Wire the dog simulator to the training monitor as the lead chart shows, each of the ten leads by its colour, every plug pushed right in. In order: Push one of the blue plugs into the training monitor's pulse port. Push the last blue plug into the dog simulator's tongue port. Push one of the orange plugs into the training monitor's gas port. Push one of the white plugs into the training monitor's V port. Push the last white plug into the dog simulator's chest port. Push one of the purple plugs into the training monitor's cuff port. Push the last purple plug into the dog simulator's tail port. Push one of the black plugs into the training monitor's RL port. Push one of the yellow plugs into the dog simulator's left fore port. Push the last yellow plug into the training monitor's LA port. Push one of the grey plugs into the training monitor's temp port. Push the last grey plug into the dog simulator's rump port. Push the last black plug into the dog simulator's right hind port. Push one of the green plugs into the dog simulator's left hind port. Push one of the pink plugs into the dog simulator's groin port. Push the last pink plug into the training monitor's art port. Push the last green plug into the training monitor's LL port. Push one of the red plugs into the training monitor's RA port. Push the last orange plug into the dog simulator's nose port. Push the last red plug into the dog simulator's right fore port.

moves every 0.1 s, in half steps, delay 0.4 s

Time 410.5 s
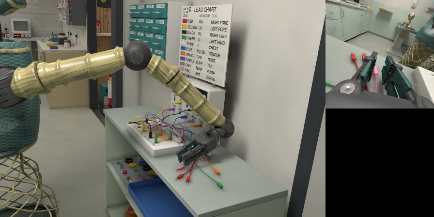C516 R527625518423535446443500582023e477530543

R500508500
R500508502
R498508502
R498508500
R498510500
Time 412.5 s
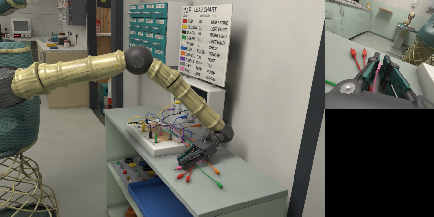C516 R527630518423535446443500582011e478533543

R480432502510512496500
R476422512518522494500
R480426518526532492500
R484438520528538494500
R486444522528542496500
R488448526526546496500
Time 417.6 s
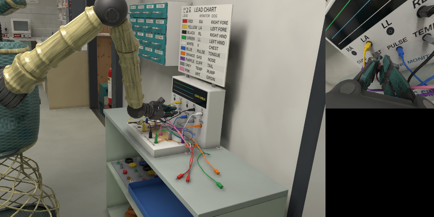C516 R517607612573523564529575441011e456488522

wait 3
R502500502
R504498502
R506498502
R506498502
R506498504
R506500504
R504500504
R504500502
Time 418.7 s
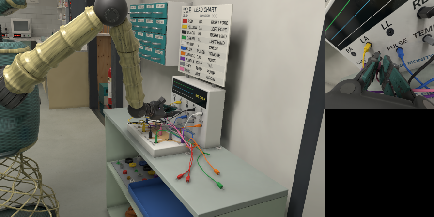C516 R518607612573523564529575441011e456488522

R504498502
R504498504
R504500504
R506500504
R506498502
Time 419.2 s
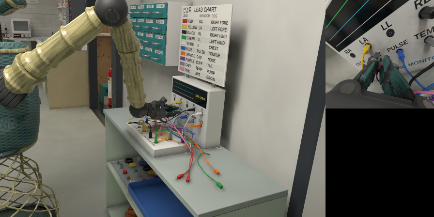C516 R519607613573523564529575441011e456488522

R506498502
R506498502
R506498502502502500500
hold
hold
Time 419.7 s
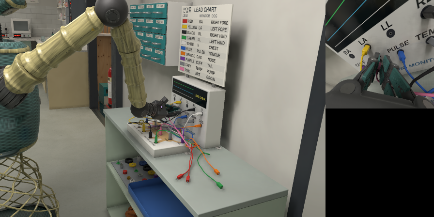C516 R521607613573523565529575441011e456488522

hold
R508498504
R512498506
R514498506
R516498508
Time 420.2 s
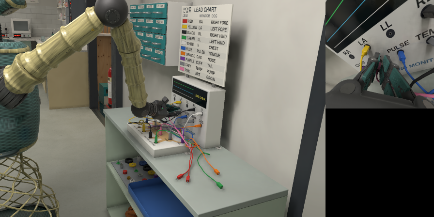C516 R521607613573523565528576441011e456488522

R518498508
R520498510
hold
hold
R500500502500500500500
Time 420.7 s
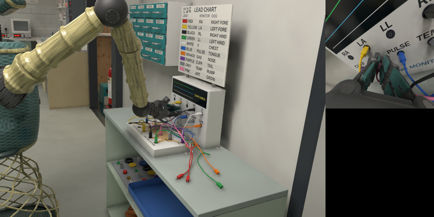C516 R522607614572524565528576441011e456489522

R500498502500500498500
hold
hold
hold
hold
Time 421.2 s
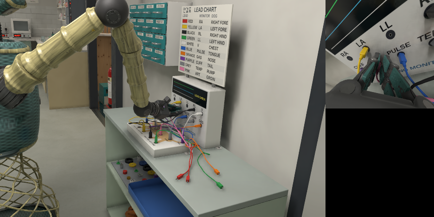C516 R523607614572524565528576441011e457489523

R502496502502502498500
R502496502502502498516
hold
R500498502
hold
R498500498
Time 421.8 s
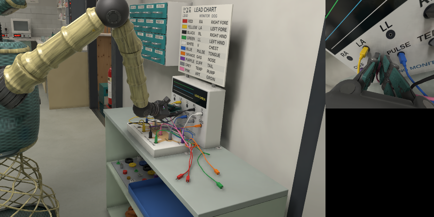C516 R523607615573523564528576441014e457489523

R492500496
R488500494
R490498496
hold
R498500500
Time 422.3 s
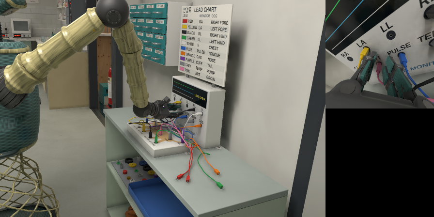C516 R523607614573523564528576441027e457489523

hold
R500498498
R502486486
R506468470
R507448452
R503434440498498498500
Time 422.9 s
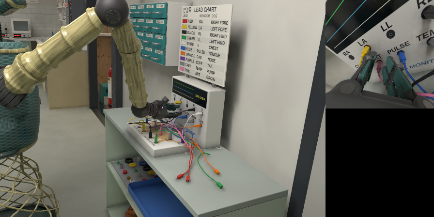C516 R521606614573523564528576441027e456489522

R493424434496488492500
R481424436494478482500
R477436446492470474500
R477450462492464470500
R476456472493460468500
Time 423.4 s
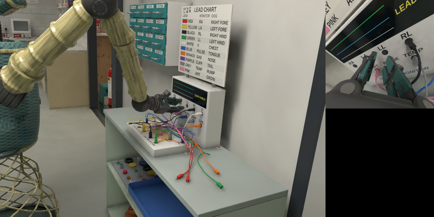C516 R522594602572522565531575441027e449482510

R474460472491460468500e471524420
R470464470491460466500e471516438
R470464472493460466500e475510456
R475470466493460466500e478500474
R479474460493460466500e484494490
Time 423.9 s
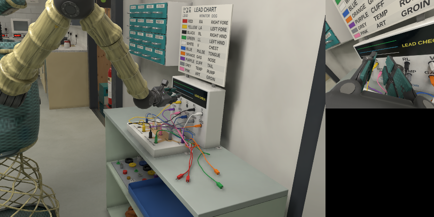C516 R516578590553511584565558451027e436483479

R483480456495460466500e492492500
R487486452495460468500
R491490450495460468500
R495494450495458468500
R499500448494458468500
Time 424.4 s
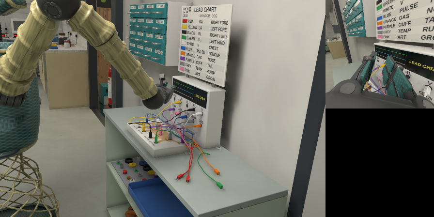C516 R509570579522505597593529478027e429484468

R501504448495458468500
R503504448494458468500
R505506448496458470500
R505508450496456470500
R507510450496456470500
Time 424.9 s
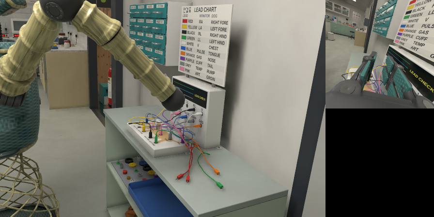C516 R507569564487509599599498514027e431485469

R509512452496456470500
R509512452496456472500
R509512452496456474500e534516531
R511514452496454474500
R511514454494454474500
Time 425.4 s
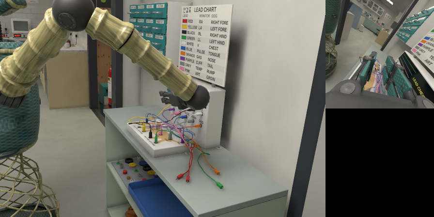C516 R509571548451524584578469554027e440492472

R511514454494454474500
R509512454494452476500
R511514454494452476500
R513516454494452478500
R513514454494452478500
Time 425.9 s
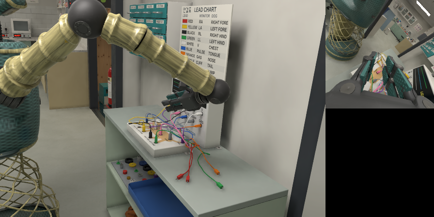C516 R512575534430542557540457581027e448496479

R515516456494452480500
R517516456492450480500
R517520458490450482500
R517518462490454484500
R510510478494472490500
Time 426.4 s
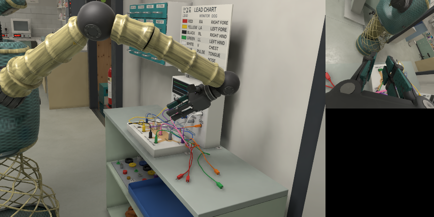C516 R516580520423560522492457590027e452498485

R502500494498490496500
hold
hold
R500500504
hold
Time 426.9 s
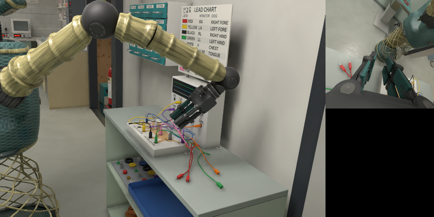C516 R520583512428569495461464585027e453497489

R504504492496488496500
R512514476492468490500
R519520466490456486500e500492510
R523522464488452486500e498490510
R525524464486450486500e496486514
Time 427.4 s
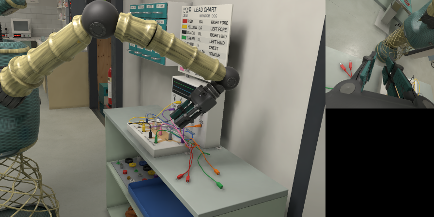C516 R520584512428569494459465584027e453497490

R526526468486450486500
R530526472486450488500
R530528474484452488500
R532530477482452488503e500488522
R534530481480452490500e502492522
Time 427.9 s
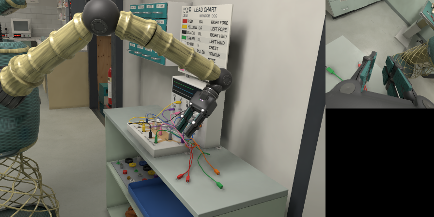C516 R526590502447574460424479562027e453494493

R536532485480452490507e506494528
R536534489478452492500e507494534
R534534491476452492506e509498536
R536536491476452492500e511500540
R538536491476454494508e515506542
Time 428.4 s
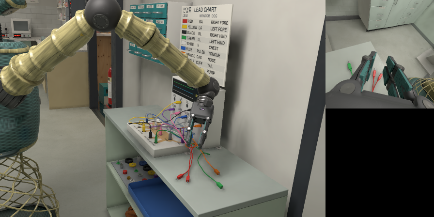C516 R536600495483568429402496520037e454492500

R538540489472456494500e521514548
R544546491474460494500e527526548
R550554495480466496500e533540545
R546550499486476496500e533544535
R532540504492488498500e526538522
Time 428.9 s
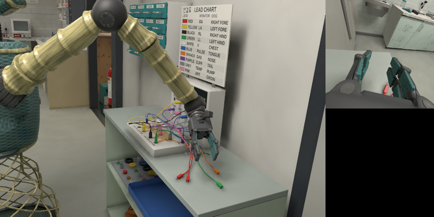C516 R547610491521549415403501477052e458493512

R516528508498496498503
R504516504
R500508502
hold
hold
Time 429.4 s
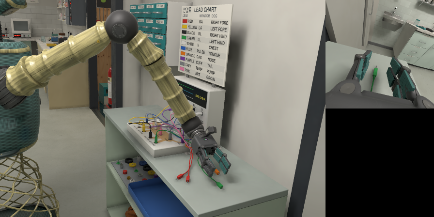C516 R556622491536538415408499460052e465502519

hold
hold
hold
R500500500500500500468
R498504498
R498506496
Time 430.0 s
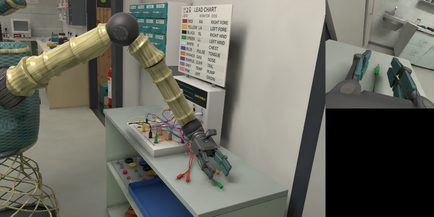C516 R557623491537538415408500460055e466504521

R498506496
R498506496500502500500
R498508498
R500508502
R500508502
R500506500
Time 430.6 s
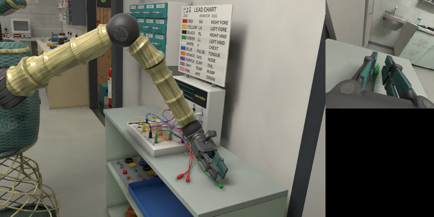C516 R557625490537538415408500460023e467506520

R500508500
R500508502
R498508502
R498508500e504508496
R500508500e504510496
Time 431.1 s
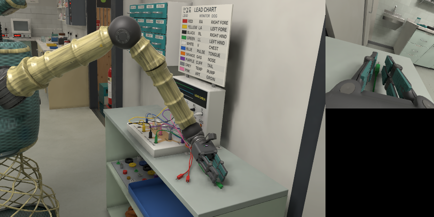C516 R557627490536539415408500461023e468507521

R500508500e504508500
R500498502
hold
hold
R498498500
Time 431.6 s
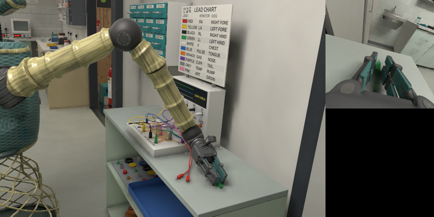C516 R557630490536538415408500461023e469509521

hold
hold
R500498500500500500477
hold
R498500502
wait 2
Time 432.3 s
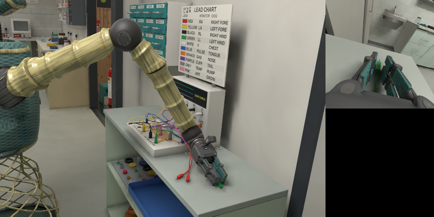C516 R557630490536539415408500461023e469509521

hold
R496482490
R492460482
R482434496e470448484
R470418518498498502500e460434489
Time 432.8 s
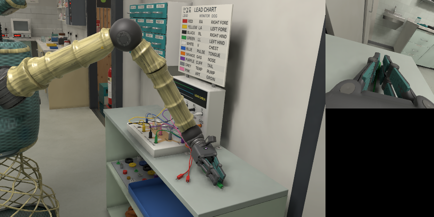C516 R557630490536538415408500461011e469509521

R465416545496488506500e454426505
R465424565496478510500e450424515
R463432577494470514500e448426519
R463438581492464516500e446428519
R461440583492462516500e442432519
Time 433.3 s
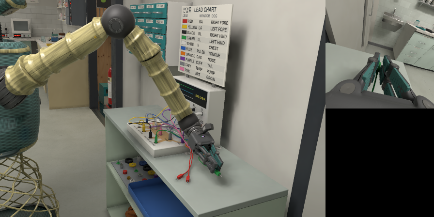C516 R551613493540539417410498456011e460494519

R461442585492462514500e440434517
R459442585490462512500e440440515
R459444587488460512500e438442515
R459448585488460510500e438446513
R459448587488460508500e438448511
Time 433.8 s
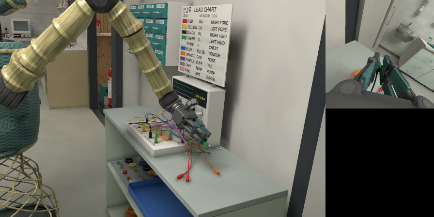C516 R541596516560540431431483430011e444474524

R457450587488460508500e436452509
R455452587488460506500e436456509
R455456591486460504500e440462511
R455462595484460504500e448468511
R456476599484460502500e460476515
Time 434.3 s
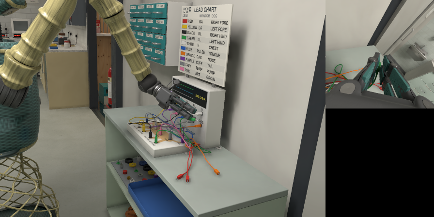C516 R530582537578539451461470413011e430462527

R458490599486460500500e476486518
R462508603486458498500e498498524
R466526603484458498500e518508528
R474546598484460496500e541524535
R481558594484460494500e557536537
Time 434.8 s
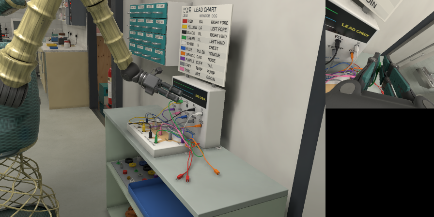C516 R516572566591536481499455411011e414451533

R493564588486462494500
R507560580488468494500
R527546562492480496500
R541530541498490498500
R540514523
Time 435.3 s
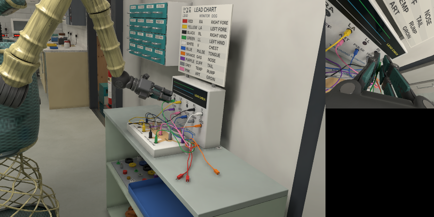C516 R510583590594532508526443422011e421455541

R532504512500498500500
R522500510
R514500508
hold
R502500500
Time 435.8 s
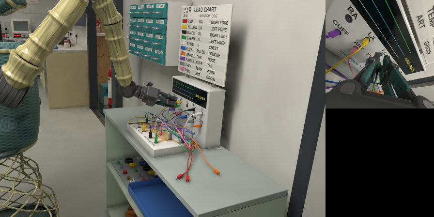C516 R518592603593530519534438429011e433465551

hold
hold
hold
hold
hold
hold
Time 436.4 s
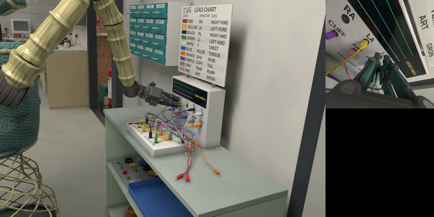C516 R520592604593530519534438429011e434466552

R504500502
R508500504500500502500e506504496
R508502504e504502496
R506502504e502502500
R508500504e502502502
R508498504e502502502
R508498504e502502502
R508498504e502502502
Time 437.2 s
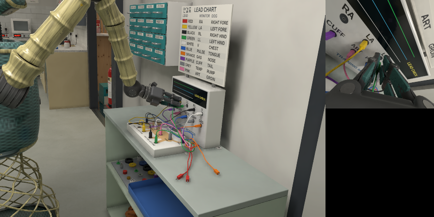C516 R522592604593531519535438429011e435466551

R510500506e504502502
R510500506e504504502
R510500506e504504502
R512500506e506504502
R512500506e506504502
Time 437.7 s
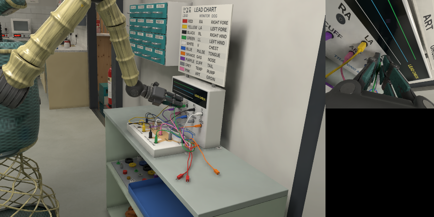C516 R525592605593531519535438429011e435467552

R514500508e506506502
R516500508e506508502
R518500508e508508500
R512500506e508506498
R500500502500500500500
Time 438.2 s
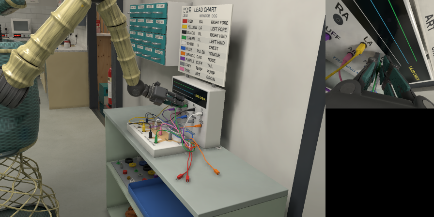C516 R526592606593532518535439429011e435468553

R500500502500498498500
hold
hold
hold
hold
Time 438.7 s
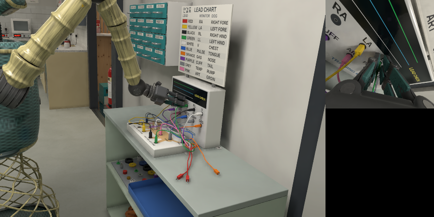C516 R527592607593532518535438429011e435468554

hold
R500500502500498498516
hold
hold
hold
hold
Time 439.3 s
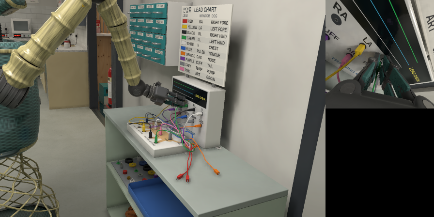C516 R527592607593531519535438430013e436468553

R492500498
R486500494
hold
hold
hold
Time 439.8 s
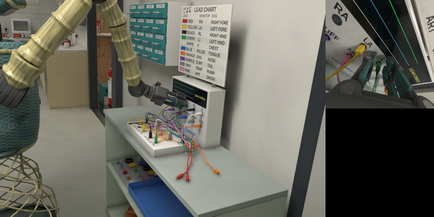C516 R526592607593531519535438430027e436468553

hold
R482490492
R462482479502502500500
R449474463506510502500
R447472445512520504500
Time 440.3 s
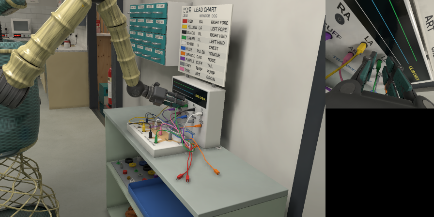C516 R525592606593531519535438430027e435467553

R463480429520532506500e473476458
R485490418526540508500e489488452
R507502412526542510500e501496452
R517508410526544510500e509504450
R517512410528544508500
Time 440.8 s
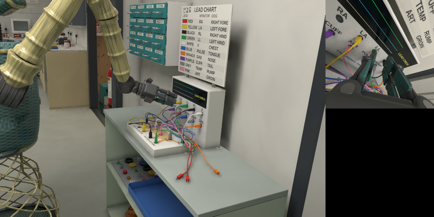C516 R514587596594532511528444422027e428461548

R515514410528544508500
R513514410528544510500e507508442
R507514410528542510500e505510434
R503516408528542508500e503510432
R501518406526544508500e503512432
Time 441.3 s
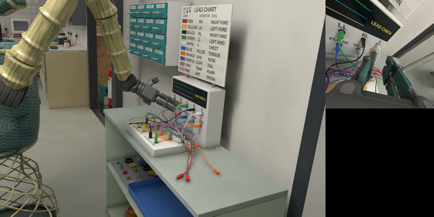C516 R517589569589542481494471405027e429461530

R501520408526542510500e501514430
R505524410526540510500e501518428
R509524416520530506500e505520436
R513526426510518504500e505520448
R509522450504508502500e507518466
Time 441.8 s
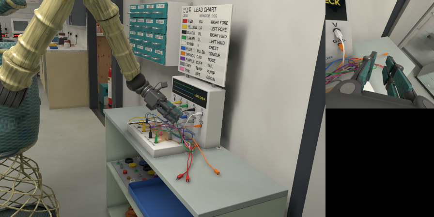C516 R518593546574556463461491409027e430463515

R502518474
R500508490
hold
hold
hold
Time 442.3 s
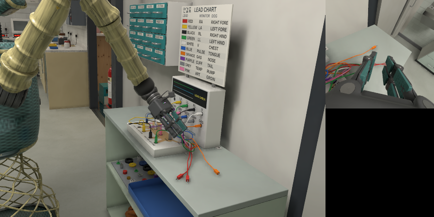C516 R521600527563565457444500417027e431469498

hold
R510512494498508498500
R520524484496518498500
R524528476494528498500e545524541
R520522468492538496500e549528551
R515514460490546494500e547528557
R511508456488550494500e543530553
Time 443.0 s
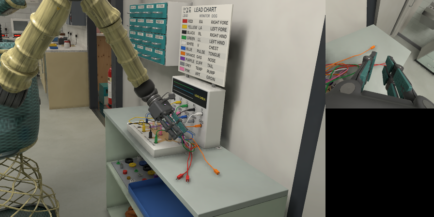C516 R521602526562564455442500419027e433470499

R507504454488550494500e537530545
R503498452488548496500e533530537
R499492452486550496500e532530530
R497490452486550496500e532532524
R497492450486550498500e532536518
